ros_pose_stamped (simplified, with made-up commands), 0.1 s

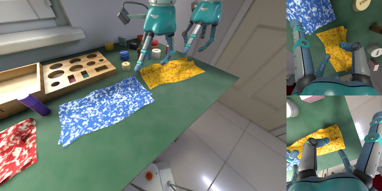R 510 -258 855, 0 1 -100, -73 -69 -1, 36, tips 0 -25 123, 96 0 108, 0 25 123, -96 0 108. L 439 -93 854, 1 1 -100, 73 68 1, 36, tips 0 25 123, 90 0 114, 0 -25 123, -96 0 109. Base. Head -8 48. Camera 155 -11 1003, 66 -9 -74, -14 -99 0
right_pose: {position: {x: 0.5101, y: -0.2583, z: 0.8553}, orientation: {x: -0.918, y: 0.396, z: 0.001, w: 0.004}}
right_gripper: {position: 0.0358}
right_thumb: {thumb_x: 0.0000, thumb_y: -0.0246, thumb_z: 0.1231}
right_index: {index_x: 0.0963, index_y: 0.0000, index_z: 0.1083}
right_middle: {middle_x: 0.0000, middle_y: 0.0246, middle_z: 0.1230}
right_ring: {ring_x: -0.0959, ring_y: 0.0000, ring_z: 0.1083}
left_pose: {position: {x: 0.4391, y: -0.0926, z: 0.8543}, orientation: {x: 0.400, y: 0.917, z: 0.004, w: 0.003}}
left_gripper: {position: 0.0361}
left_thumb: {thumb_x: 0.0000, thumb_y: 0.0249, thumb_z: 0.1230}
left_index: {index_x: 0.0897, index_y: 0.0000, index_z: 0.1140}
left_middle: {middle_x: 0.0000, middle_y: -0.0246, middle_z: 0.1226}
left_ring: {ring_x: -0.0961, ring_y: 0.0000, ring_z: 0.1087}
base: {forward: 0.0000, left: 0.0000, turn_left: 0.000}
head: {pan: -0.141, tilt: 0.836}

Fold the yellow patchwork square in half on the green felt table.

right_pose: {position: {x: 0.5089, y: -0.2591, z: 0.8557}, orientation: {x: -0.918, y: 0.396, z: 0.000, w: 0.000}}
right_gripper: {position: 0.0360}
right_index: {index_x: 0.0965, index_y: 0.0000, index_z: 0.1081}
right_middle: {middle_x: 0.0000, middle_y: 0.0250, middle_z: 0.1231}
right_ring: {ring_x: -0.0959, ring_y: 0.0000, ring_z: 0.1082}
left_pose: {position: {x: 0.4374, y: -0.0934, z: 0.8541}, orientation: {x: 0.400, y: 0.917, z: 0.003, w: -0.002}}
left_gripper: {position: 0.0359}
left_thumb: {thumb_x: 0.0000, thumb_y: 0.0247, thumb_z: 0.1230}
left_index: {index_x: 0.0938, index_y: 0.0000, index_z: 0.1104}
left_middle: {middle_x: 0.0000, middle_y: -0.0245, middle_z: 0.1227}
left_ring: {ring_x: -0.0960, ring_y: 0.0000, ring_z: 0.1090}
